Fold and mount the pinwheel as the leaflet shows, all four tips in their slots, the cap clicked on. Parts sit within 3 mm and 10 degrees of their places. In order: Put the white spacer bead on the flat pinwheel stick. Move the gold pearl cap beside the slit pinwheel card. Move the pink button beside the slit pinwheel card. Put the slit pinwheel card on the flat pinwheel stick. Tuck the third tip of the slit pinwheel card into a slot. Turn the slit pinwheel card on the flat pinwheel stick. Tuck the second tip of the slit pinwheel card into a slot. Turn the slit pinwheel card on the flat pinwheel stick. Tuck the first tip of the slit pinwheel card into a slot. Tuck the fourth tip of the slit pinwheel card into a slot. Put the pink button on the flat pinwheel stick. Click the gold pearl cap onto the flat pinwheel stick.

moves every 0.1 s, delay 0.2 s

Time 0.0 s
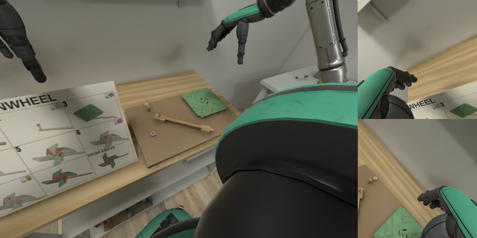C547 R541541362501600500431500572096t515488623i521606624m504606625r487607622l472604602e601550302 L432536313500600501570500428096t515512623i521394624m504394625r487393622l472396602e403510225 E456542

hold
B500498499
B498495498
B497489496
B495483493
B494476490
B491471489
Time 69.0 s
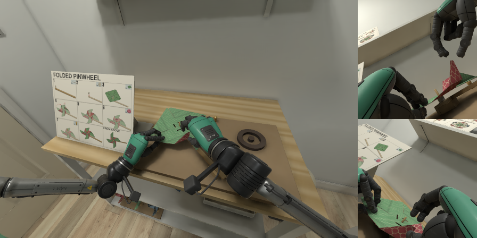C539 R502579326471572563470431566022t515528625i524566625m506565626r490540566l478539560e590589233 L475595336556540572475591468000t515463624i524451625m506448625r490457555l478458551e380546268 E517526

hold
R502505496504500502500
R504511493509500504500
R504520494511500506500
R501524500511500505500e484522467
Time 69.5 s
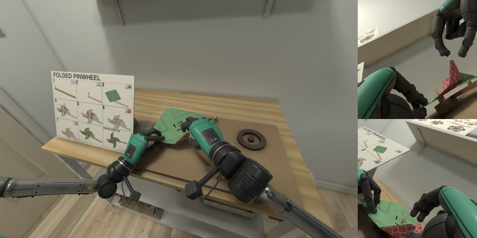C539 R502580325470570565471428563022t515528625i524566625m506565626r490540566l478539560e590590232 L475595336556540572475591468000t515463624i524451625m506448625r490457555l478458551e381546268 E517526

R494521510507500503500e481516486
R490514519e481509505
R491511519e484506509
R494514514e487505504
R495511510e490503505
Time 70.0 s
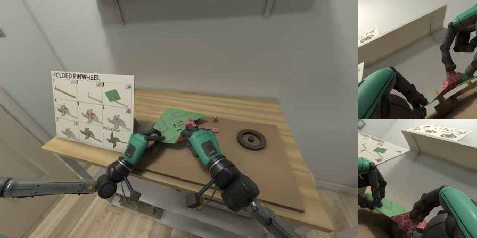C539 R500589330466559573475419554022t515528625i524566625m506565626r490540566l478539560e582598223 L475595336556540572475591468000t515463624i524451625m506448625r490457555l478458551e381546268 E517526

R494504511499500500500e495498512
R494495511494500497500e508486527
R496489510488500494500e517474539
R498488508483500492500
R497491507481500492500
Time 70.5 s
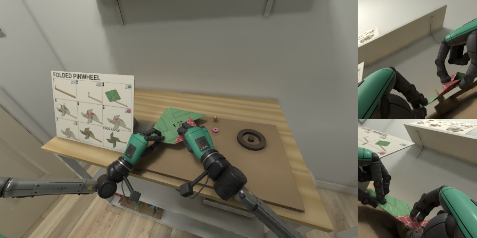C539 R497590335468566568473425560022t515528625i524566625m506565626r490540566l478539560e582594232 L475594336556540572475591468000t515463624i524451625m506448625r490457555l478458551e380546268 E517526

R496493507481500492500
R496495508482499491500
R496495508482499491500
R496496508482500491500
R496497508482500492500
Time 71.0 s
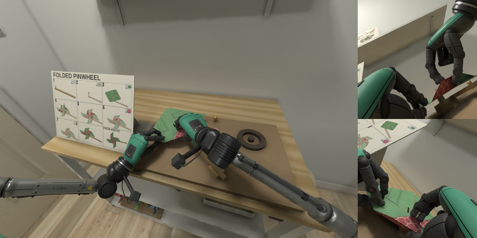C539 R496589338480587544463451579023t515528625i524566625m506565626r490540566l478539560e584580251 L475595336556540572475591468000t515463624i524450625m506448625r490457555l478458551e380546268 E517526

R496498508483500493500t500501499
R497498506486500494500
R498498504490500496500
hold
R500499500499500499500
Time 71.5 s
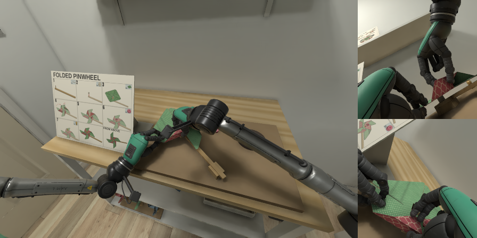C539 R495588340490597521459477588023t515528624i524566625m506565626r490540566l478539560e578571261 L475595336556540572475591468000t515463624i524450625m506448625r490457555l478458551e380546268 E517526

hold
hold
Rt500501500
R499500501498500499500
R499501502495499498500
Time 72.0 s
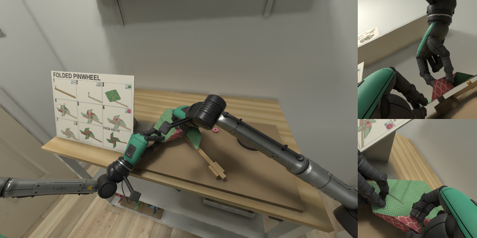C539 R495588340491598519459479589023t515528624i524566625m506565626r490540566l478539560e576570262 L475595336556540572475591468000t515463624i524450625m506448625r490457555l478458551e380546268 E517526

R499501503491499496500
R499502503487499494500
R498501503486500493500
R497501503487500493500
R498501504490500495500t500501501
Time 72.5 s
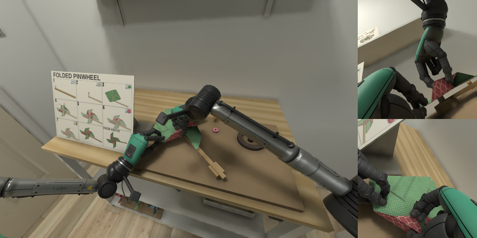C539 R495589341499600503457497590022t515528624i524566625m506565626r490540566l478539560e570565267 L475595336556540572475591468000t515463624i524450625m506448625r490457555l478458551e380546268 E517526

R498500504493500497500
R499500504496500498500t500501500
R498500504497500498500
R499501503498500499500
Rm501501500 Lt501487496i498505498m500501500
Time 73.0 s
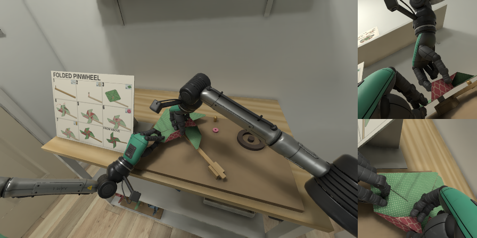C539 R494589342505599490457511590023t515527625i524566625m506564625r490540566l478539560e564560271 L475595336556540572475591468000t515463624i524450626m506448625r490457555l478458551e380546268 E517526

R501500500502500501500m501502500
R502498498506500503500
R503497496511500505500t501504499e522510491
R504497493515500507500
R504497492518500508500
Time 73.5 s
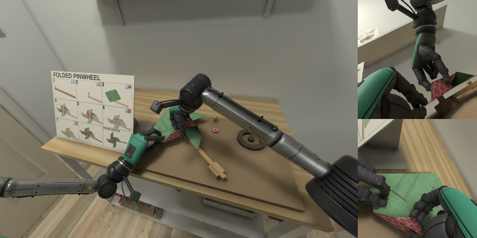C539 R494589342502600497457503590023t515528625i524566625m507566625r490540566l478539560e568562269 L475595336556540572475591468000t515463624i524450626m506448625r490457555l478458551e381546268 E517526

R504496492518500509500t500501500
R503496492518500509500t500499500
R503496493518500509500
R503497493519500509500
R503496494518500509500t500499500
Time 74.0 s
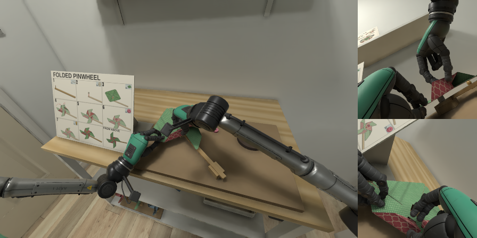C539 R495587340489596525459473587021t515529624i524566625m507566625r490540566l478539560e578569262 L475594336556540572475591468000t515463624i524450625m506448625r490457555l478458551e380546268 E517526

R503497494516500508500
R502497496512500506500
R501499498507500503500
R500500499503500501500
hold
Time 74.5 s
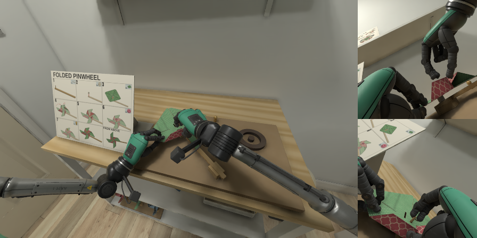C539 R496584338477584549464446576023t515528624i524566625m507566625r490540566l478539560e585579251 L474594336556540572475591468000t515463624i524450625m506448625r490457555l478458551e380546268 E517526

hold
hold
R504502490504501502500 Lt501494498i499502499m500501500
R508506482507501504500 Lt500501500i500499500m500501500
R512515482e514513473 Lm500499500
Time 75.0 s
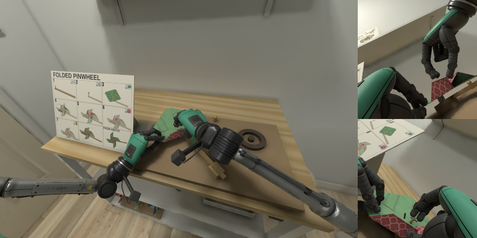C539 R496585338477583550464444575023t515528624i524566625m507566625r490540566l478539560e585580249 L475594336556540572475591468000t515463624i524450625m506448625r490457555l478458551e380546268 E517526

R516520492e513505481 L501499499t500501500i500498501m500497500
R523516506499500499500e516494491 Lt500500499i500496501m500496500
R530507518497500499500 Lt500501499i501494501m500496500
R532499527496500498500 Lt500508500i502485500m500491500r500502504l500502503
R529499531495500498500t499500500 Lt500514500i501480498m500488500r500501503l500501503
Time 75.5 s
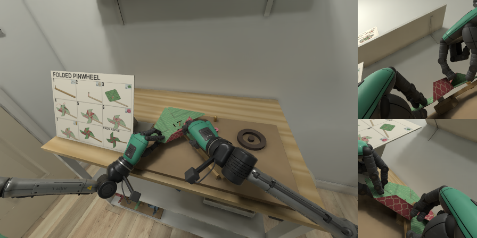C539 R506591335475580554466440572023t516528624i524566625m507566625r490540566l478539560e593582240 L475594336556541572475591468005t515466624i523449626m506444625r490457555l478458551e380545268 E517526

R523499536496500498500 Li499487497m500490500r500502507l501502506
R517499539496500498500 Lt500503500i499492499r500501504l500501504
R509499541496500498500 Lt500497500i500499501l500500503
R503499540496500498500 L500499500r500500502l500500502
R497500534496500498500
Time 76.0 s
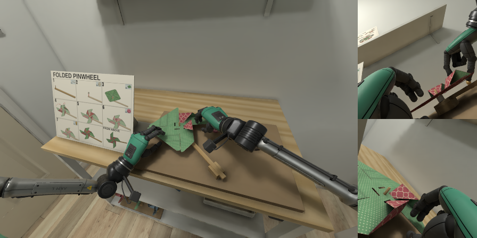C539 R516591353478585548464447577023t515528624i524566625m507566625r490540566l478539560e594572250 L475594336556541572475591468031t515477624i524431625m506432625r490460562l478460557e380545268 E517526

R495499526 Lr500500502
R496499515e491490512 Lr500500502l500500501
Re497495505
R500499500500500500500
Lr500500501l501501501
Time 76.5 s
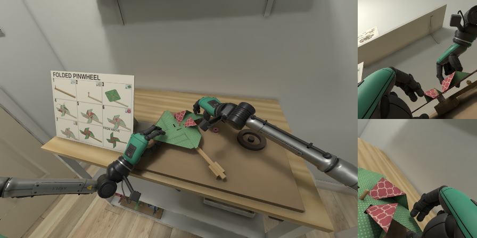C539 R515591365479587544463451579023t515528624i524566625m507566625r490540566l478539560e588566258 L475594336556541572475591468028t515475624i524432625m506432625r490460565l478460559e380545268 E517526

hold
hold
R505497490502500501500t500494500i500506500m499505500 L499500500t500496500i500505500m500505500
R510493478504500502500
R514492462506501503500 L499500500t500496500i500505500
R514492451508500504500m500502500 Lt500496500i500505500m500505500
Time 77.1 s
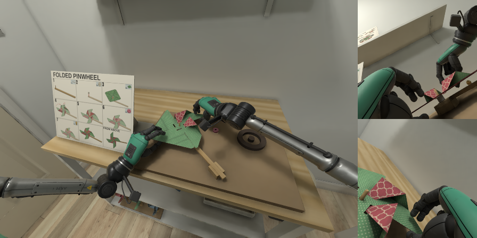C539 R516591363479587545463450578025t515527624i524567625m507567625r490540566l478539560e589566257 L475594336556541572475591468026t515474624i524433625m506433625r490460566l479461560e380545268 E517526

R509495443510500505500 Lt500496500i500505500
R502498441511500505500 Lt500496500i500505500m500505500
R488502442510500505500e504531450 Lt500496500i500506500m500505500
R477504446510500504500 Lt500496500i500506500m500505500
R469507453510499505500 Lt500496500i500506500m500505500
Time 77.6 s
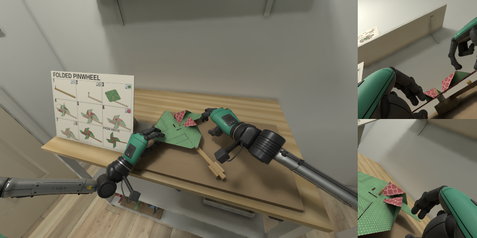C539 R521587340474577557467437570034t515522624i524572625m506571625r490540566l478539560e601578236 L474595336556541572475591468012t515468624i524441626m506441625r490460566l479461560e380545268 E517526

R468511462510500505500 Lt500496500i500505500m500505500
R473515479509500504500 Lt500496500m500504500
R480516493507500503500 Lt500498499i499503499m500501499
R489512501 Lt501493498i498504498m500502498r500500498l500500498
R496505501 Lt501489496i498506497m500504497r500500497
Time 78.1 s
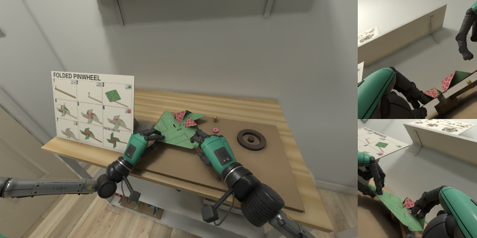C539 R507592320468563570473423557034t515522624i524572625m506572625r490540566l478539560e588597214 L474595336556541572475591468001t515464625i525448626m506448626r490460566l479461560e380546268 E517526

Lt501489496l501500497
Lt501489496i498507497m499505498r500500497
Lt501490497r500500497l501499497
R499500503t500505500i500496500m500495500
R496500508 Lr500500497l500500498
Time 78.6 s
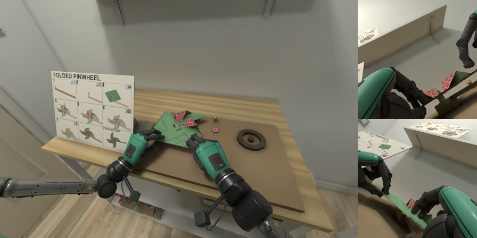C539 R505594321467562571474421556034t515522624i524572625m506572625r490540566l478539560e586598213 L474595336556541572475591468000t515462624i524448626m506448625r490460563l479461557e380546268 E517526

R495498510i500496500m500495500 Lm500504498l500500498
R496495509t500504500i500496500m500495500 Li499507498r499500497l500500498
R497490506i500496500m500495500
R498485504499500500500t500503500i500496500m500495500e506493517 Lr500499498l500499498
R498482504497500499500t500504500i500496500m500495500
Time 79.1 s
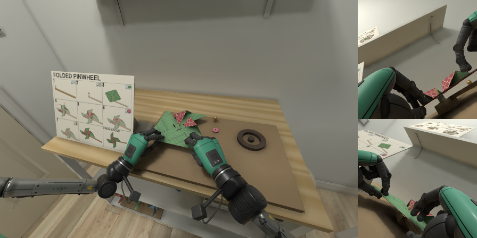C539 R504593324467562571474421556024t515527624i524567625m506565625r490540566l478539560e585598217 L474595336556541572475591468000t515462624i524448626m506448625r490460559l479460553e380546268 E517526

R498482506496500498500i500496500m500495500
R496483507496500498500t500504500i500496500m500495500 Lr499499499l500499499
R496485508495500498500t500504500i500496500m500495500
R496487507495500498500t500504500i500496500m500495500
R498491506495500498500t500505500i500496500m500495500 Lr500498499
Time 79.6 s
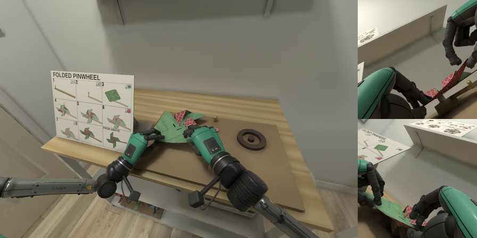C539 R502585327469566568472425560010t515533624i524560625m506557626r490540566l478539560e588592228 L474594336556541572475591468000t515462624i525448626m506448625r490459556l478459551e380545268 E517526

R498494505496500498500t500505500i500495500
R499495504496500498500t500505500i500495500
R498496503494500497500t499500500i500495500
R498497503492500496500t500504498i499500499m500497498
R498498505489500495500t500507497i499499498m500495497r500500497l501500497
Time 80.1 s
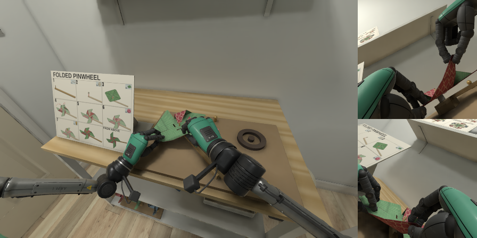C539 R501581329471572563470430565000t516538625i524554625m506552626r490540566l478539560e589589235 L474594336556541572475591468000t515462624i525448626m506448625r490457556l478458551e380545268 E517526

R498498507485500494500i499500499m500496498
R497498508483500492500r500500497
R495499509482500492500m499496498r500500497l500500498
R495500510482500492500l500500498
R495501510482500492500i500498499r500500497l500500498
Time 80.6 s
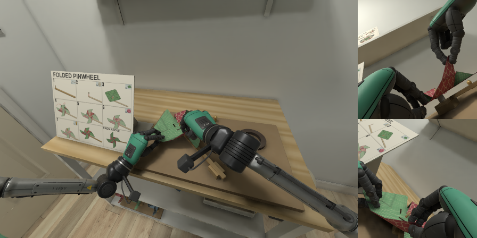C539 R500581331480587544464451580000t515539624i523552624m507551625r490540563l479539557e586579250 L474594336556540572475591468000t515462624i524449626m506448625r490457556l478458551e380545268 E517526

R496502510482499491500r500501497l501501498
R496503510482499491500
R495504510482500492500
R495505510482500492500t501506499r500501499l500501499
R495505511483500492500
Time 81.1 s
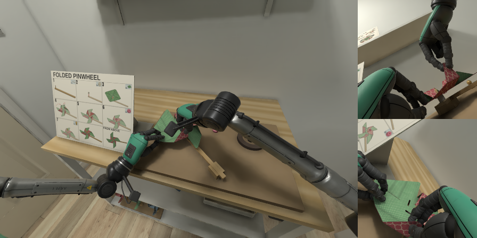C539 R499583335492598517459481589000t515539624i524552624m506551625r490540559l479540554e579571260 L474594336556540572475591468000t515462624i524449626m506448625r490457556l478458551e380545268 E517526

R495505511483500492500
R495505509486500493500r500501499l500500499
R496504506490500495500
R498503504494500497500
hold
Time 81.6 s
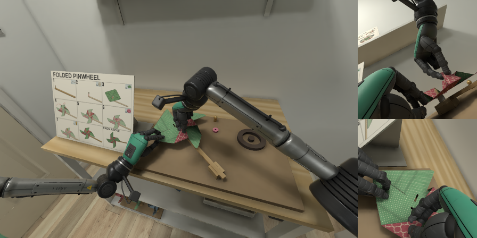C539 R497585338505599487458514590000t515538624i524553624m506551626r490541558l479541553e566561270 L474594336556541572475591468000t515462624i524449626m506448625r490457556l478458551e380545268 E517526

Lt501489496m500503499
hold
hold
hold
Rt501505498m500496498
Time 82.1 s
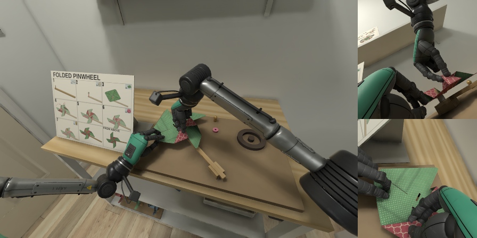C539 R497586339508598482459520589000t515538625i524553624m506552626r490542557l478541552e562559271 L474594336556540572475591468000t515462624i524449626m506448625r490457556l478458551e380545268 E517526

R500499500t500502500i500499500m500499500
R500498500t500499500i500501500m500501500
R500497500501500501500t500499500i500501500m500501500
R500495499504500502500t500498500i500502500m500502500e509500498
R502493497508500504500t500498500i500503500m500502500
R503489495513500505500t500494500i500506500m500507499r500500501l500500501
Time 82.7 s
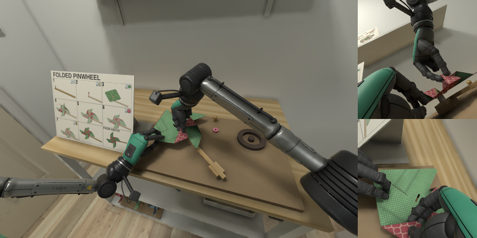C539 R497585339507598483458519589002t515536625i524554625m506553626r490542557l478541552e563559271 L474594336556540572475591468000t515462624i524449626m506448625r490457556l478458551e380545268 E517526

R504487493516501507500t500492499i500510500m500512499r500500502
R504487491517501508500t500493500i500508501r500497504l500498505
R504490490517500508500m500506500r500499506
R505495488517500508500t500499500m500501500l500500503 Li497508497
R505498487517500508500t500501500r500501503l501500502
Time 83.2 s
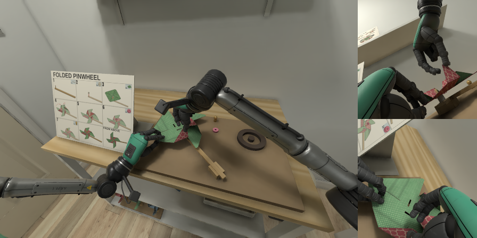C539 R498580337497600507459492591022t515528624i524565625m506565625r490540561l478540555e573564267 L474594336556540572475591468000t515462624i524449626m506448625r490457556l478458551e380545268 E517526

R506500486517500508500r500500502
R505501486517500508500l501499502
R505501486517500508500
R505501486517500508500r500500501l500500501
R506501487517500508500
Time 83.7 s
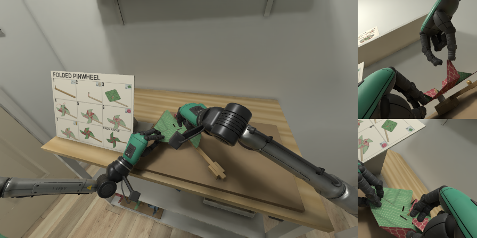C539 R500579332483592536462460583022t515528625i524565626m506565625r490540565l479539559e585574255 L474594336556541572475591468000t515462624i524449626m506448625r490457556l478458551e380545268 E517526

R505502488516500507500
R504502491513500506500
R502501493509500504500
Re503504491
hold
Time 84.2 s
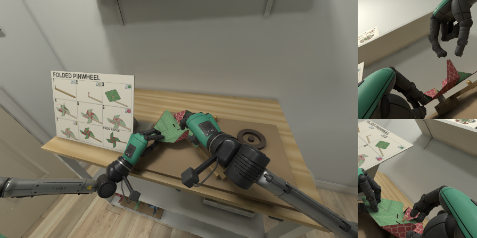C539 R501578326472576559468435569022t515528625i524565626m506565625r490541566l479539559e591585238 L474594336556541572475591468000t515462624i524449626m506448625r490457556l478458551e380545268 E517526

hold
R500501500
hold
R501502498503500501500
R503506495507500503500
R503514494510501505500
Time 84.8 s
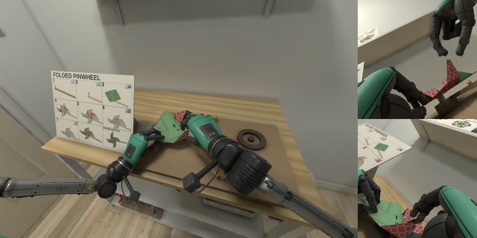C539 R502578326472575560469434568022t515528625i524565626m506565625r490541566l479539559e591585237 L474594336556541572475591468000t515462624i524449626m506448625r490457556l478458551e380546268 E517526

R502522496512501506500
R498524504510500504500
R493518514
R490513519e485505509
R492515516e488504507
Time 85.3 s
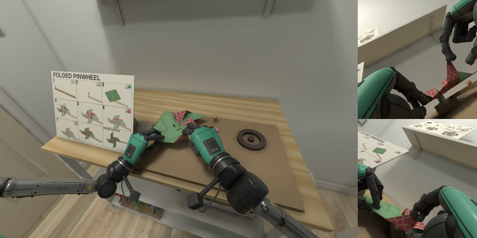C539 R502586326467562571474421556022t515528625i524565626m506565625r490541566l479539559e586595225 L474594336556541572475591468000t515462624i524449626m506448625r490457556l478458551e380545268 E517526

R495514511e490504504
R495509511e492502507
R495500512496500499500e499493518
R495492511490500496500
R496487509485500493500
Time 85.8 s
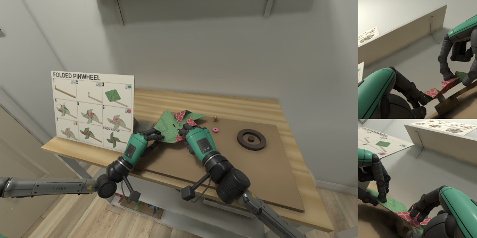C539 R498591333467562572474421556022t515528625i524565626m506565625r490541566l479539559e582596228 L474594336556541572475591468000t515462624i523449626m506448625r490457556l478458551e380545268 E517526

R497490507483500492500
R497493507482500492500
R497494508481500491500
R496494508481499491500
R495495508481499491500
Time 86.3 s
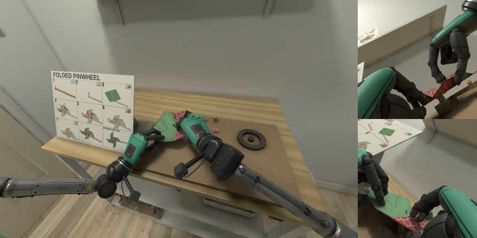C539 R497589337476582553466442574022t515528625i524565626m506565625r490541566l479539559e585581248 L474594336556540572475591468000t515462624i523449626m506448625r490457556l478458551e380545268 E517526

R495497508482500492500t501501499
R496498508482500492500
R497499507485500493500t501502499
R497498505489500495500
R498499503493500497500
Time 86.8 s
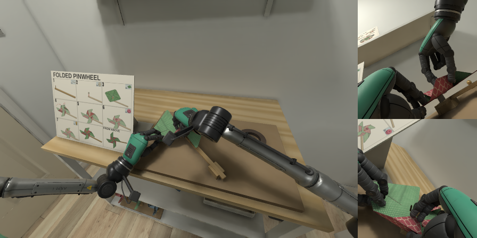C539 R495588340489597524460474588023t515527624i524565626m506565625r490541566l479539559e578570262 L474594336556541572475591468000t515462624i523449626m506448625r490457556l478458551e380545268 E517526

hold
hold
Rt500502500
hold
hold
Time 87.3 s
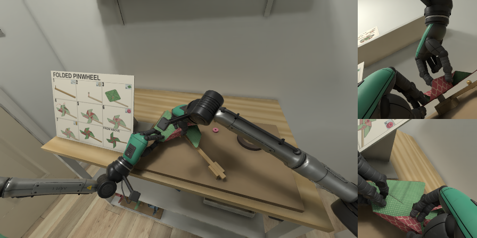C539 R495588341493599515459483589023t515528624i524565626m506565625r490541566l479539559e575567264 L474594336556541572475591468000t515462624i523449626m506448625r490457556l478458551e380545268 E517526

R499500501496500498500t501502500
R499500502491500495500
R498501504486500493500
R497502505484500493500t500502500
R497502505486500494500
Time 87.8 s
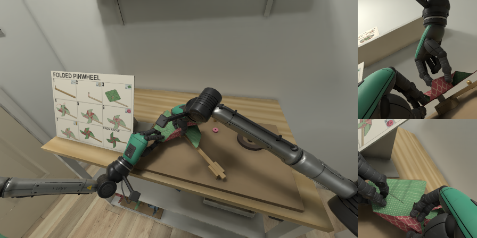C539 R495588341496599510458489590022t515528624i524565626m506565625r490541566l479539559e573566266 L474594336556541572475591468000t515462624i523449626m506448625r490457556l478458551e380545268 E517526

R497501504490500495500
R498501504494500496500
R498501504496500498500t500501500 Lt500490497i499507497
R499501503498500499500
R500500501m500502501
